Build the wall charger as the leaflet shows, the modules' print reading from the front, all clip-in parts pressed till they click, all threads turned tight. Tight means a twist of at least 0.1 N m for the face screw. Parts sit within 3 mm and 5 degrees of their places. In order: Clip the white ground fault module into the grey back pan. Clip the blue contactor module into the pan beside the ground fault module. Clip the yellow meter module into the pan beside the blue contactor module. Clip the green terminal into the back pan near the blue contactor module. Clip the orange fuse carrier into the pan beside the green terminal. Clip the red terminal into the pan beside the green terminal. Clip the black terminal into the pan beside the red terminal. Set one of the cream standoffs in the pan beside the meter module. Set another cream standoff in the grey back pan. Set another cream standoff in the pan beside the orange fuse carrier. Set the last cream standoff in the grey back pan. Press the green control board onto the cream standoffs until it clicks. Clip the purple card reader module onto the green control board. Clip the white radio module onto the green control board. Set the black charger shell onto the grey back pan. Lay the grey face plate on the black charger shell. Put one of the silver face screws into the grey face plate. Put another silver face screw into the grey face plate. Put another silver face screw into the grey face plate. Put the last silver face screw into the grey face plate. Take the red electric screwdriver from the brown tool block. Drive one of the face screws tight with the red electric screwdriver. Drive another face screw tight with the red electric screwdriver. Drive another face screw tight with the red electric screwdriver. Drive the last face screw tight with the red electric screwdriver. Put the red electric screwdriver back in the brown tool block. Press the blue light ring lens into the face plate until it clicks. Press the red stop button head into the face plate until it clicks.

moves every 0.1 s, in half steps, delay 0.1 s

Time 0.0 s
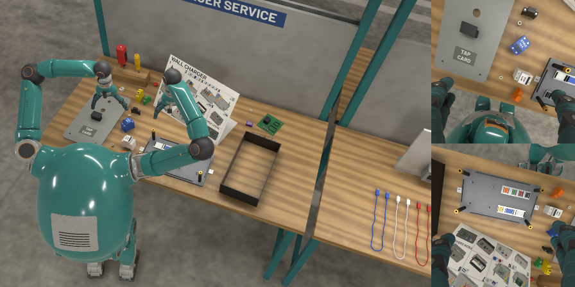C555 R490856528501600499400501505126t500425646i512574647m488574647e520825466 L416876554500600500600500496126t500575645i512426647m488426647e343832555

hold
R499494498e495490494 L500494500
R499480498502500499500e486470482 L501478497502500499500e504498505
R500464496e480448476 L500460496e506490504
R500450496502500499500e478436475 L498450496502500499500e505474498
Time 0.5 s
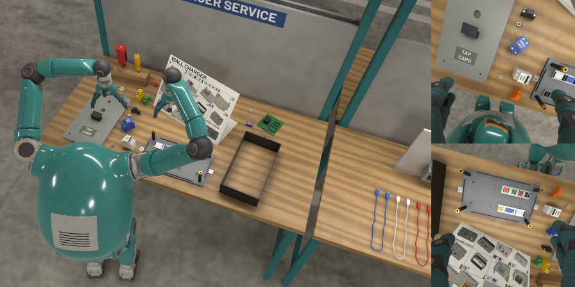C555 R490853527501600500400501505126t500425646i512574647m488574647e519822464 L416872554500600501600500496126t500575645i512426647m488426647e343831555

R500442496503500501500e474430477 L499440498503500501500e507464490
R500450496e479434479 L501450497e506464489
R499454498e481434482 L501454497e502460484
R500456500502500499500e482436484 L500458500500500500500e500460480
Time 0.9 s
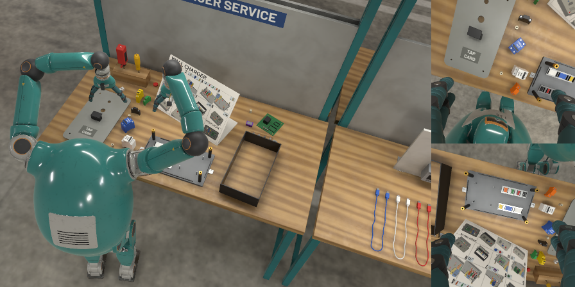C555 R490841526501600501400501505126t500425646i512574647m488574647e514807459 L416860553500600502600500496126t500575645i512426647m488426647e345824553

R500462500e482438484 L500464500e500464480
R501466502500500500500e478436486 L501468502e501468478
R501474506498500501500e475436494 L500476504e500474476
R500490511496500500500e482448504 L501492506496500500500e500488480
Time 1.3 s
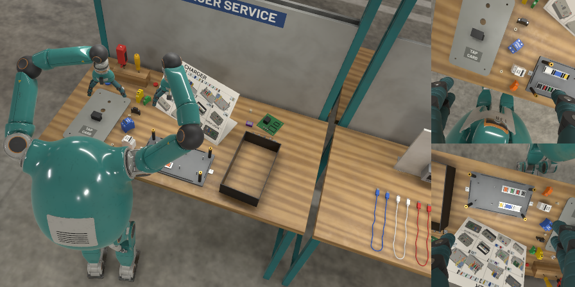C555 R490832526501600502400501505126t500425646i512574647m488574647e509793455 L416851553500600502600500496126t500575645i512426647m488426647e345816549

R500504511 L501508508e502506495
R501506506498500501500
R501504502
hold
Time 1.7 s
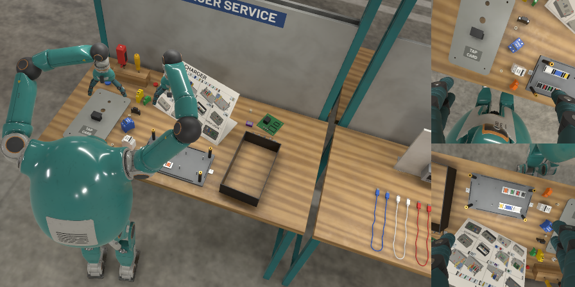C555 R490833528501600498400501505126t500425646i512574647m488574647e507786457 L416853555500600499600500496126t500575645i512426647m488426647e345816547

hold
L486510493t500492500i500508500m500508500e481494497
L472526491500498500500t500488500i500512500m500512500e461492496
L457544487500496500500t500489500i500511500m500511500e447504500
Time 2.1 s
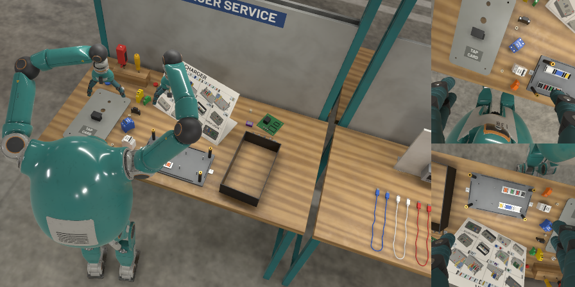C555 R490833528501600499400501505126t500425646i512574647m488574647e507786457 L414854554500600500600500496124t500571646i512430647m488430647e344815546

L443558480500496500500t500491500i500511500m500511500
L433564478499494498500t500493500i500511500m500511500
L431566478499492498500t500494500i500511500m500511500
L430570477498492501500t500494500i500511500m500511500
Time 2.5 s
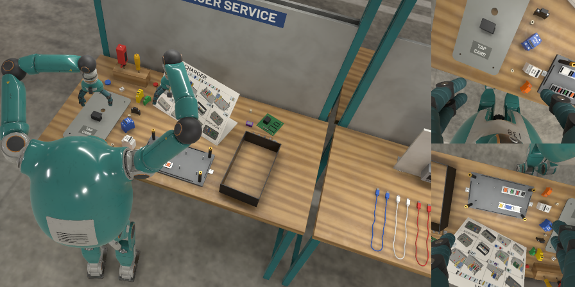C555 R490833528501600499400501505126t500425646i512574647m488574647e507786457 L401867549500600500600500500097t500559646i512445647m488445647e330819547

L430570477499492503500t500494500i500510500m500510500
L433568478500492500500t500493500i500504500m500504500
L432568476500492500500t500492500i500504500m500504500
L430568477500492500500i500500499m500500499
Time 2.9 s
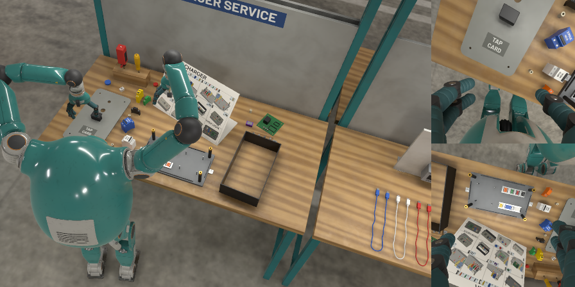C555 R490833528501600499400501505126t500425646i512574647m488574647e507786457 L386883544500600500600500507081t500552646i512454647m488454647e314827545

L430570477500492500500t500492500i500510499m500510499
L433570478500494500500t500500499i500501500m500501500
L435568477498494501500t500498499
L441560481498494501500
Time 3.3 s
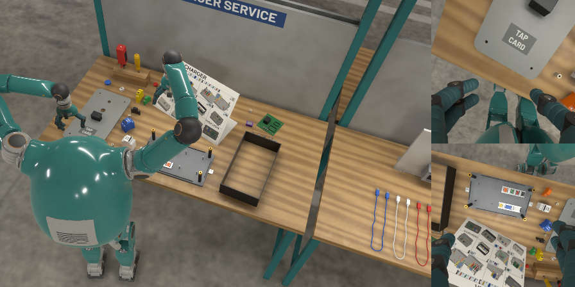C555 R490833528501600499400501505126t500425646i512574647m488574647e507786457 L371899539500600500599500512070t500546646i512459646m488459646e298835538

L451550485i500499500m500499500
L464536488500498500500
L479522492
L490510498
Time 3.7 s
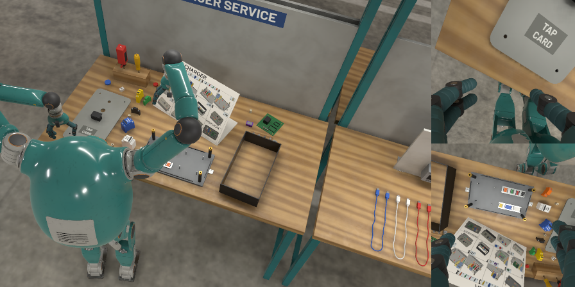C555 R490833528501600499400501505126t500425646i512574647m488574647e507786457 L361909535500600499599500515071t500545645i512457647m488457647e288840531

hold
L500498500
hold
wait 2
B500499497
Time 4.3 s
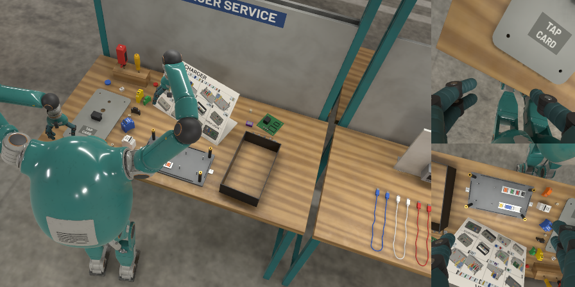C555 R490833528501600499400501505126t500425646i512574647m488574647e507786457 L360909535500600499599500515071t500545645i512457647m488457647e287841530

B501495487
B502489473
B502483459
B503478447
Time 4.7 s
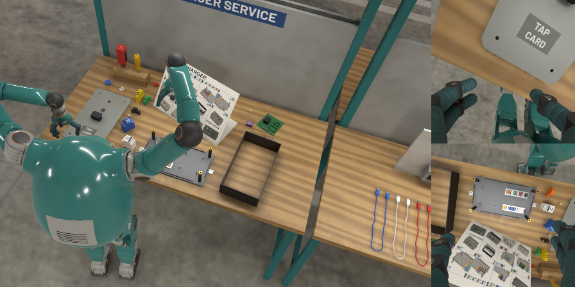C555 R496832523501600499401501510126t500425646i512574647m488574647e509786453 L367909538500600499600500509071t500545645i512457647m488457647e292841535

B503474438
B503472433
B503471429
B503471428
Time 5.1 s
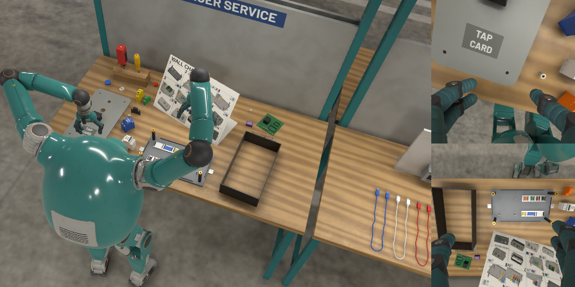C555 R518833504500600499404501529126t500425646i512574647m488574647e516786434 L395909543500600499599500490071t500545645i512457647m488457647e318841554

B503472430
B503474436
B503478445
B503482455
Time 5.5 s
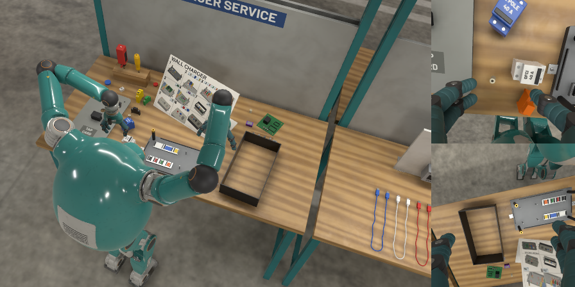C555 R537833479500600499412500548126t500425646i512574647m488574647e520786410 L424909543500600499595500470071t500545645i512457647m488457647e352841570

B502487468
B501492481
hold
hold
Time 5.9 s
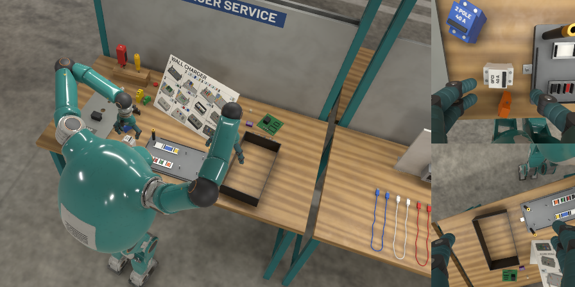C555 R543833468500600499417500556126t500425646i512574647m488574647e521786398 L436909541499600500592500461071t500545645i512457647m488457647e370841575

hold
hold
hold
L498502499500498500500
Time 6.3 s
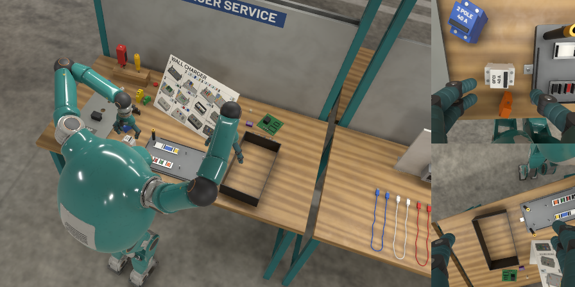C555 R542833469500600499417501556126t500425646i512574647m488574647e520786399 L435909542500600499592500462071t500545645i512457647m488457647e370841575

L496506502
L496510502501498498500
L499514502
hold
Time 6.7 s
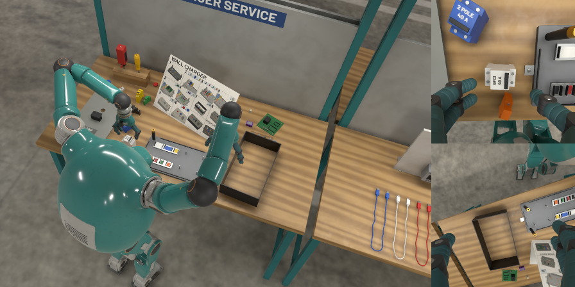C555 R542833469500600499417501556126t500425646i512574647m488574647e520786399 L435911542500600500593500463071t500545645i512457647m488457647e369842575

L501502498
hold
L500500500
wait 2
L498516503
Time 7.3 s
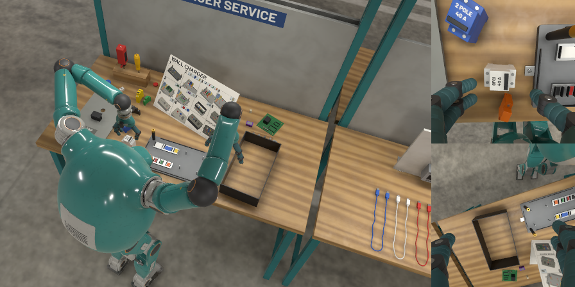C555 R542833469500600499417501556126t500425646i512574647m488574647e521786398 L435912542500600500593500463071t500545645i512457647m488457647e369842575

L495534507
L495548507499500502500
L495556507
L498546503500498500500
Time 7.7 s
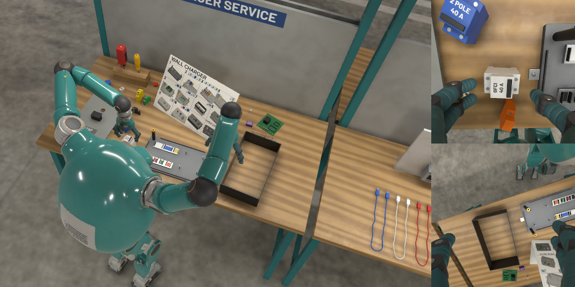C555 R542833468500600499417501556126t500425646i512574647m488574647e521786398 L434918543500600500593500463071t500545645i512457647m488457647e369846575

L498530499
L500514500
L500504500
hold
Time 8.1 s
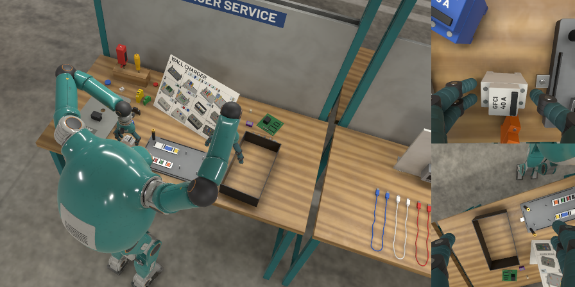C555 R542833468500600499417501556126t500425646i512574647m488574647e521786398 L434926543500600500593500464071t500545645i512457647m488457647e369851575

hold
Lt500491500i500508500m500508500
Lt500488500i500512500m500512500
Lt500488500i500512500m500512500
Lt500495500i500504500m500504500
Lt500481496i500513497m500513497
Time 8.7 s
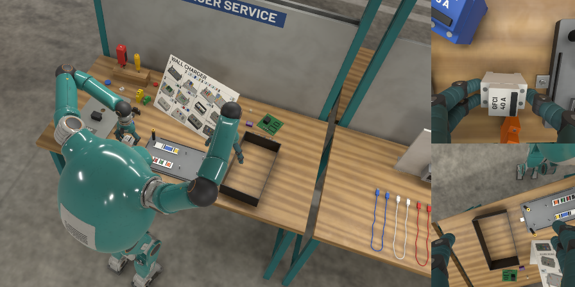C555 R543833468500600499417501556126t500425646i512574647m488574647e521786398 L434926543500600500593500464055t500537645i512465647m488465647e369851575

Lt500464487i500527492m500527492
Lt500454478i500535487m500535487
Lt500456479m500535488
Lt500454477i500538486m500538486
Lt500455478
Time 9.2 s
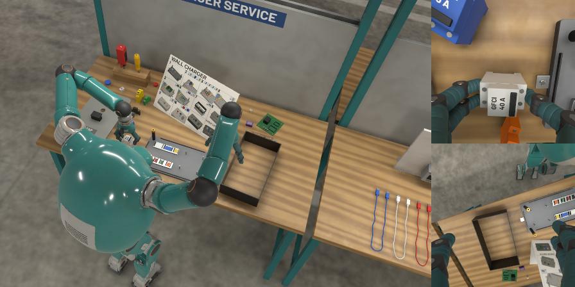C555 R543833469500600499417501556126t500425646i512574647m488574647e521786398 L434926543500600500593500464051t500534645i512466646m488466646e369851575

L500490500500502500500
L500472500500504500500
L504448498500516500500
L512426494500534500500e513450499
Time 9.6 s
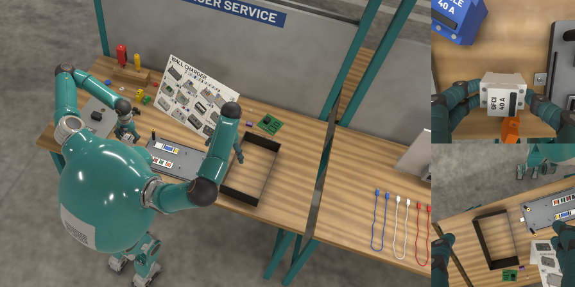C555 R542833469500600499417501556126t500425646i512574647m488574647e521786398 L434921543500600500592500461051t500534645i512466646m488466646e368850575

L531420483500550500500
L554432472502564501500
L573454461500572500500
L584476456500578500500
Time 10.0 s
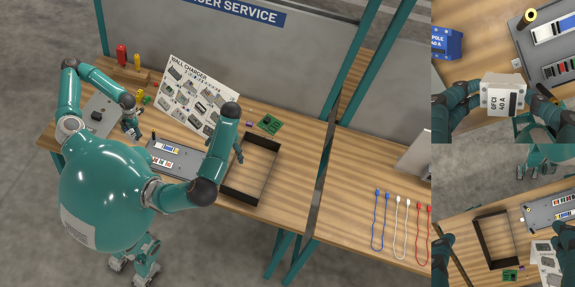C555 R542833468500600499417501556126t500425646i512574647m488574647e520786399 L443906538500600500568501427051t500534645i512466646m488466646e377841577

L591492460500580500500e616504498
L595498471500580500500
L587504501501578498500
L568516542499572497500
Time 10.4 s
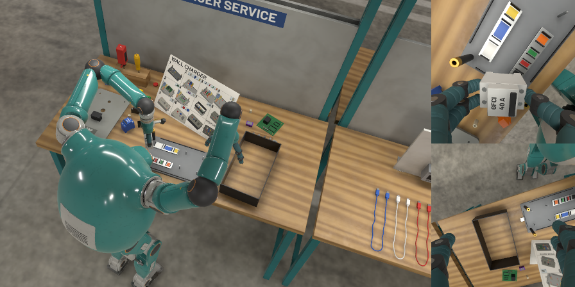C555 R543833468500600499417501556126t500425646i512574647m488574647e520786398 L463904531499600500514500401051t500534645i512466646m488466646e402842576

L545534555498560499500
L523552540499546497500
L508556520501532498500
L501540506501516498500
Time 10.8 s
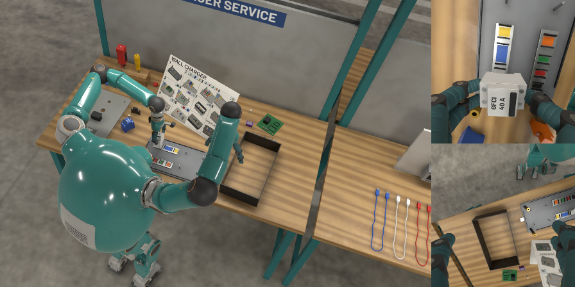C555 R542833469500600499417501556126t500425646i512574647m488574647e520786399 L471913541500600500474500404051t500534645i512466646m488466646e406848576

L500522500500506500500
L500508500500502500500
hold
hold
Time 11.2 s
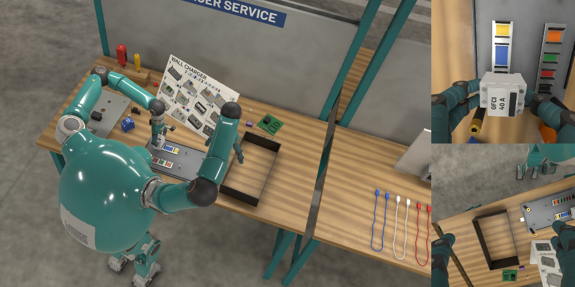C555 R543833469500600499417501556126t500425646i512574647m488574647e520786398 L472918541500600500468500405051t500534645i512466646m488466646e407851576

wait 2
L499500502
L498504503
L498506503
L497506505
L497506505501498498500
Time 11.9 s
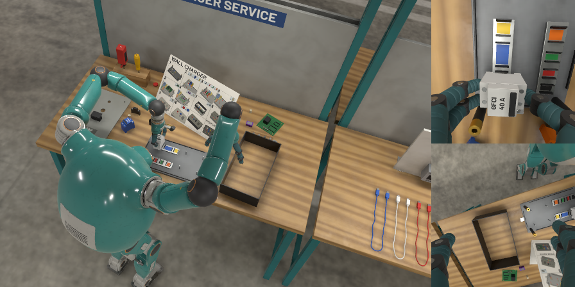C555 R543833469500600499417501556126t500425646i512574647m488574647e520786399 L471918542500600500469500405051t500534645i512466646m488466646e406852576

L499506502
L500506500
L500508500502500501500
L500510500
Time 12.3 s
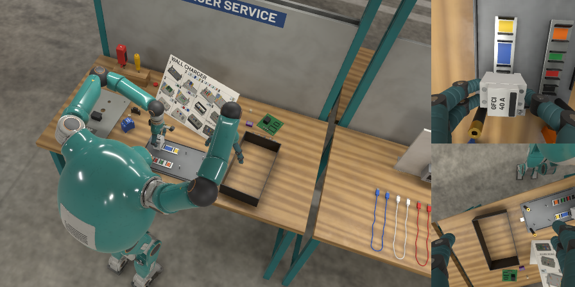C555 R542833469500600499417501556126t500425646i512574647m488574647e520786398 L471920542500600500469501405051t500534645i512466646m488466646e405853576

L500510500
L500510500
L499514502
L499516502
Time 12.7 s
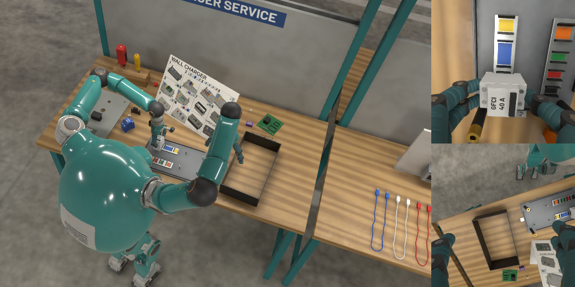C555 R542833468500600499417501556126t500425646i512574647m488574647e520786398 L471921542500600501469501405051t500534644i512466646m488466646e406853576

L499520502
L500522500
L499524502
L499522502
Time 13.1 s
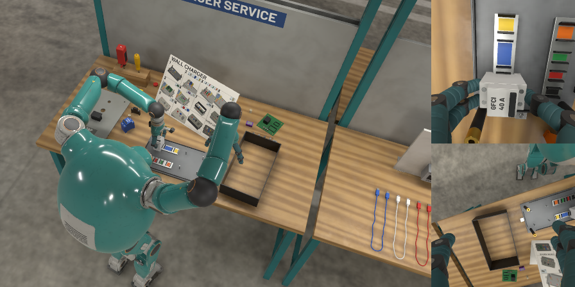C555 R542833468500600499417501556126t500425646i512574647m488574647e521786399 L471923542500600501469501405051t500533644i512466646m488466646e406854576

L499528502
L502500501
L499498502
R502498501
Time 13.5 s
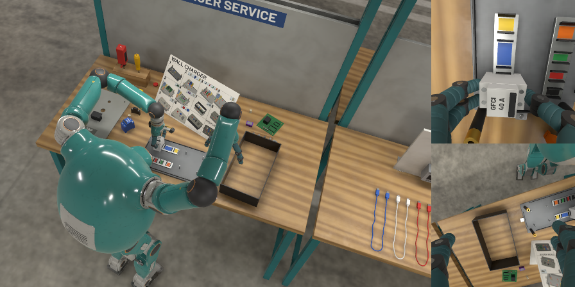C555 R542833468500600499417501556126t500425646i512574647m488574647e521786399 L471923542500600501469501405051t500533644i512466646m488466646e406854576

hold
hold
hold
L500502500t500466488i500528493m500528493
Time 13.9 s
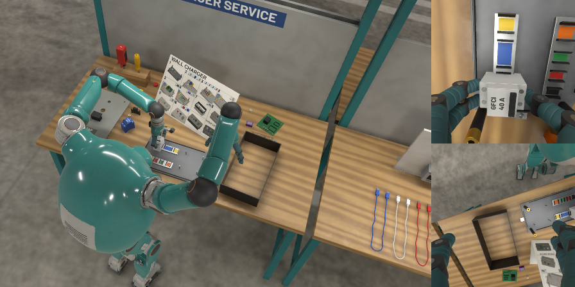C555 R543833468500600499417501556126t500425646i512574647m488574647e520786398 L471923542500600501469501405051t500533644i512466646m488466646e406854576

Lt500490498i500508499m500508499
Lt500501500i500499500m500499500
Lt500502500i500498500m500498500
Lt500503500i500497500m500497500
Lt500504500i500496500m500496500
Lt500508501i500493500m500493500
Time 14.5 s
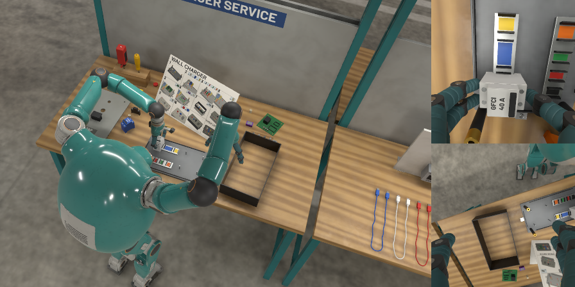C555 R543833469500600499417501556126t500425646i512574647m488574647e521786399 L471923542500600501469501405058t500537644i512462647m488462646e406854576

hold
Li500496500m500496500
Li500499500m500499500
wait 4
L499496502
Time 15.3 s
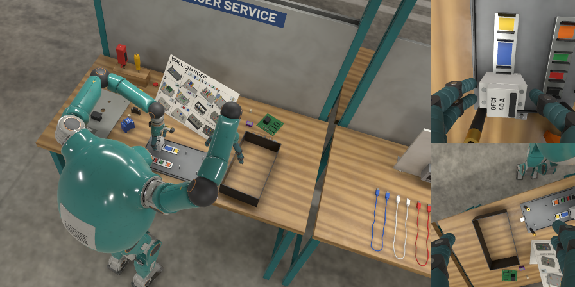C555 R543833469500600499417501556126t500425646i512574647m488574647e521786398 L471923542500600501469501405071t500544645i512457647m488457647e406854576

L499478502
L496458502500502500500
L486436510500506500500
L467428523500512500500
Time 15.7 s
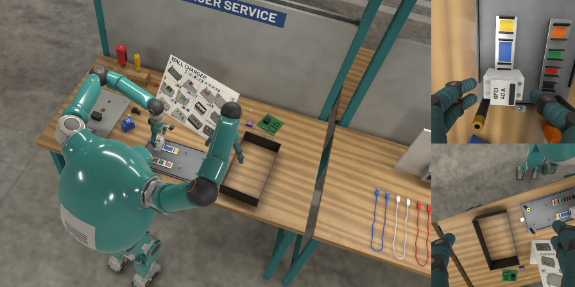C555 R543833469500600499417501556126t500425646i512574647m488574647e521786398 L470916543500600501468501405071t500544645i512457647m488457647e405851576

L440452541498522499500
L420480556497530501500
L411496562499536502500
L410502564500540500500
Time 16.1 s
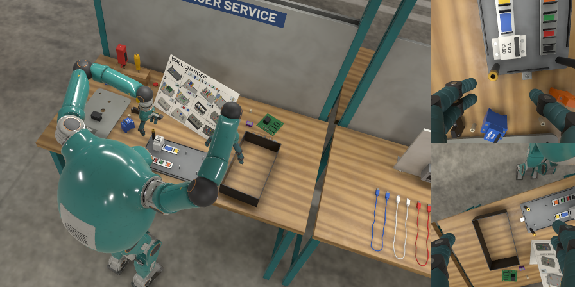C555 R543833469500600499417501556126t500425646i512574647m488574647e521786399 L456907553501600500452500412071t500544645i512457647m488457647e389845578

L411504562500538500500e392484481
L412504561499536502500e399480474
L424508554499530502500e416486474
L438514544500520500500
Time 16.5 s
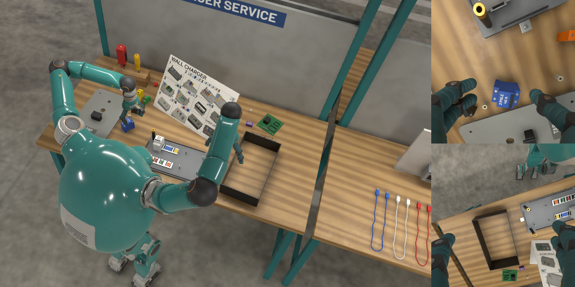C555 R542833468500600499417501556126t500425646i512574647m488574647e521786398 L436908566500600499429500429071t500544645i512457647m488457647e364841574

L463522525500512500500
R500500500 L488522511
L499516502
hold
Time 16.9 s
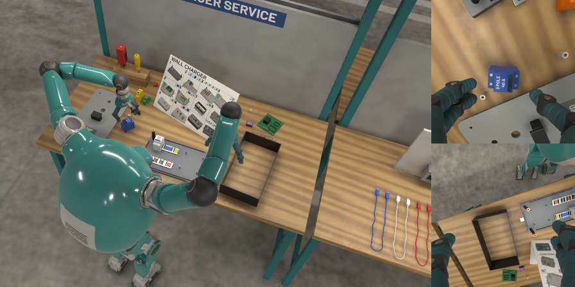C555 R542833469500600499417501556126t500425646i512574647m488574647e521786398 L429912571500600499424500435071t500544645i512457647m488457647e355841570

hold
L500502500
L500516500502500501500
L499532497502502501500
L499548497
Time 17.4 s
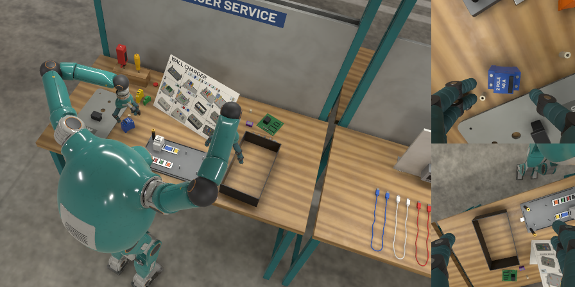C555 R542833469500600499417501556126t500425646i512574647m488574647e520786399 L429914571500600500424500435071t500544645i512457647m488457647e356842571

L498554499
L498544499
L501528498
L500512500
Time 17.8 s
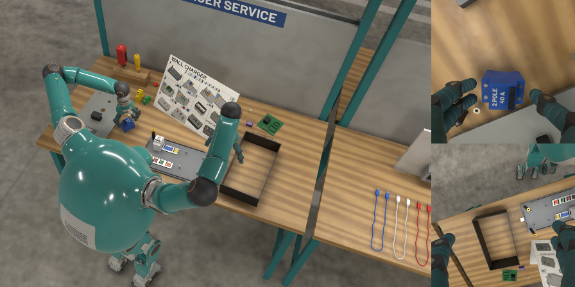C555 R543833469500600499417501556126t500425646i512574647m488574647e521786399 L429924570500600500424499436071t500544645i512457647m488457647e357848571

L500504500
hold
hold
Lt500495500i500504500m500504500
Lt500488500i500512500m500512500
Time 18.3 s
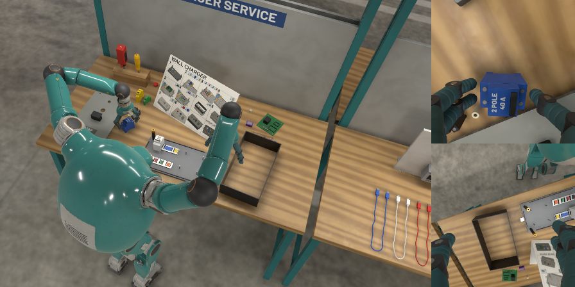C555 R543833469500600499417501556126t500425646i512574647m488574647e521786399 L429926570500600500424500436071t500544645i512457647m488457647e357849572

Lt500488500i500512500m500512500
Lt500497500i500503500m500503500
Lt500488498i500509499m500509499
Lt500469490i500522494m500522494
Lt500455479i500535488m500535488
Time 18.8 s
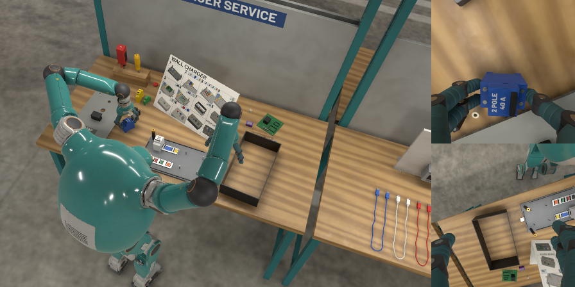C555 R543833469500600499417501556126t500425646i512574647m488574647e521786399 L429926570500600500424500436054t500536645i512465647m488465647e357849572

Lt500456479i500536488m500536488
Lt500454477i500538486m500538486
Lt500455478
L500496500
L500480500
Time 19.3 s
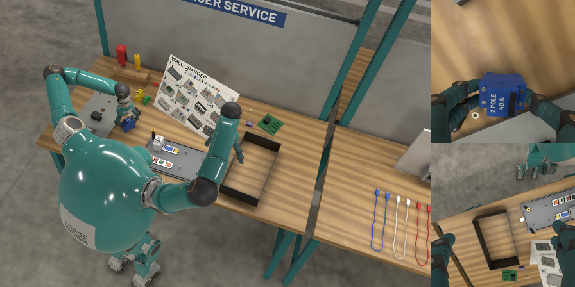C555 R543833469500600499417501556126t500425646i512574647m488574647e521786399 L429926570500600500424500436051t500533645i512465646m488465646e357849572

L500458500500498500500
L501432498500494500500
L505408496500490500500e497454493
L519404486502486501500e514456500
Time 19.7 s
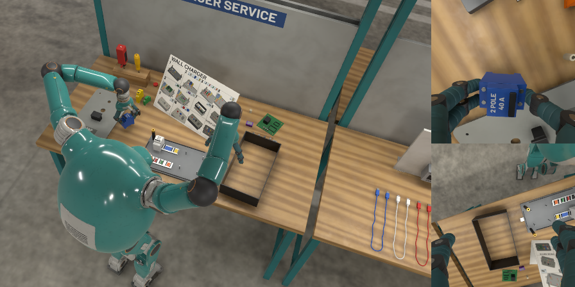C555 R542833469500600499417501556126t500425646i512574647m488574647e521786399 L429914570500600500426500433051t500533645i512465646m488465646e356844571

L539412476500482500500e535468509
L562440463499480502500e565484523
L581462454500480500500
L588482447500480500500
